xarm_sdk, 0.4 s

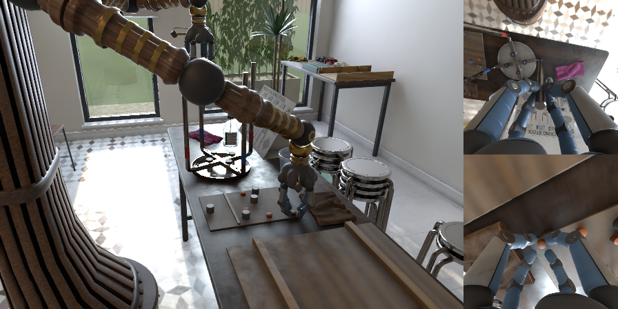R 785 -276 31, 0 0 -100, -34 94 0, 32, tips 0 -26 179, 26 0 178, 0 26 179, -26 0 179. L 571 314 423, 0 0 -100, -82 57 0, 14, tips 0 16 179, 17 0 179, 1 -17 180, -17 0 179. Base. Camera 301 -1199 685, 24 88 -40, 96 -26 1
right.set_servo_cartesian([784.6, -276.0, 30.7, 179.8, 0.0, -159.9])
right.set_gripper_position(139)
right.move_thumb(0.0, -25.8, 178.6)
right.move_index(25.6, 0.0, 178.4)
right.move_middle(-0.1, 25.8, 178.7)
right.move_ring(-26.0, 0.2, 178.8)
left.set_servo_cartesian([571.1, 314.0, 423.5, 179.8, 0.0, -125.0])
left.set_gripper_position(61)
left.move_thumb(0.0, 16.4, 178.7)
left.move_index(17.2, 0.4, 178.7)
left.move_middle(0.6, -17.2, 179.7)
left.move_ring(-16.5, 0.1, 179.3)
base.move(0.0, 0.0, 0.0)

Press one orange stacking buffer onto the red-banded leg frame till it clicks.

right.set_servo_cartesian([783.8, -275.5, 25.3, 180.0, 0.1, -159.9])
right.set_gripper_position(138)
right.move_thumb(0.0, -25.9, 179.5)
right.move_index(25.9, 0.0, 178.6)
right.move_middle(-0.1, 25.9, 178.4)
right.move_ring(-26.1, 0.2, 178.4)
left.set_servo_cartesian([571.0, 314.0, 423.5, 179.8, -0.1, -125.0])
left.set_gripper_position(0)
left.move_thumb(-2.0, 3.8, 171.9)
left.move_index(4.0, 0.2, 171.6)
left.move_middle(-0.4, 0.8, 169.7)
left.move_ring(0.4, 0.9, 170.4)
base.move(-0.1, 0.0, 0.0)
